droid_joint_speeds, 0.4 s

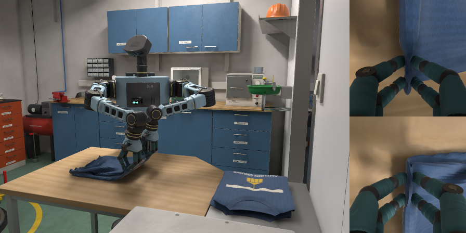R joints 84 12 -99 56 -93 89 -15, 556 -113 68, -10 -17 -98, -49 -85 19, 3, tips 19 -7 131, 19 12 131, -19 11 131, -19 -9 131. L joints 85 22 -101 103 -91 70 -40, 385 -14 68, -9 -17 -98, -49 -85 19, 3, tips 18 10 130, 19 -9 131, -19 -9 131, -19 11 131. Torso joints 712. Base. Camera 1816 -160 493, -97 20 -16, 20 98 0

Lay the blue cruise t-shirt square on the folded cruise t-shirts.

[0.16, 0.17, 0.12, 0.25, 0.08, 0.09, 0.06, 1.00, 0.000, 0.000, 0.000, 0.000, 0.000, 0.000, 0.000, 0.000, 0.000, 0.000, 0.000, 0.000, 0.21, -0.04, 0.12, 0.08, 0.12, 0.25, 0.12, 1.00, 0.000, 0.000, 0.000, 0.000, 0.000, 0.000, 0.000, 0.000, 0.000, 0.000, 0.000, 0.000, 0.000, 0.000, 0.000, 0.000]
